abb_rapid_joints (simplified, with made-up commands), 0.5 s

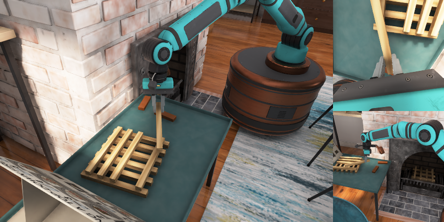R joints 94 54 60 9 63 121, 16 -1046 556, 14 -7 -99, -62 -78 -3, 19. Base. Camera 574 -1521 1100, -58 54 -60, 66 75 3
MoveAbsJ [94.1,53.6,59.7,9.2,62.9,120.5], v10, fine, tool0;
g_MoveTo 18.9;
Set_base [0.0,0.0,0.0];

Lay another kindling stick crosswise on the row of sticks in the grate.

MoveAbsJ [96.9,47.6,72.1,3.6,64.9,101.8], v300, fine, tool0;
g_MoveTo 9.9;
